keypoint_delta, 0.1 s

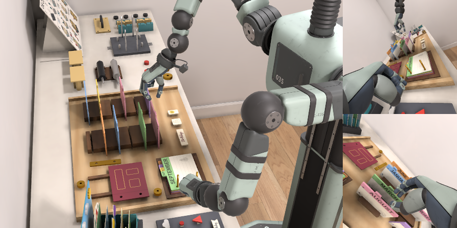R -56 911 1303, 6 100 -7, -98 5 -21, 18, tips 12 24 104, 20 54 105, 6 55 105, -8 34 55. L 70 986 929, 5 92 38, 68 25 -69, 0, tips 18 -37 68, 14 -41 105, 5 -36 63, -8 -34 56. Base. Camera 1087, 0 60 80, 100 -1 0

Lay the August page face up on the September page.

R511522523470503492479495494t500500500i500501500r500500499 L500499503500501499500501499t501500500i499500500m500500500r500500499 B500500500
